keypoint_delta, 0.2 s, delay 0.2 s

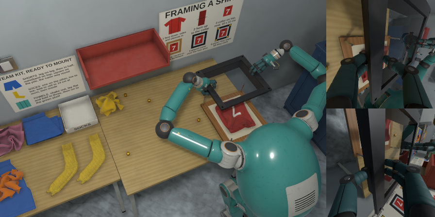R 555 1306 1220, -70 65 -30, -57 -76 -32, 14, tips 0 -17 144, 12 15 145, -12 14 145. L 297 1310 1096, 63 71 31, 66 -70 27, 13, tips 0 13 144, 12 -17 146, -12 -17 146. Base. Camera 1491, 1 81 59, 100 -1 0

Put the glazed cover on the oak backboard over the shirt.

R499500498492490496509512505t500512496i500490497m500489496 L502499500493507498509490505t500487494i500514494m500513496 B453444523
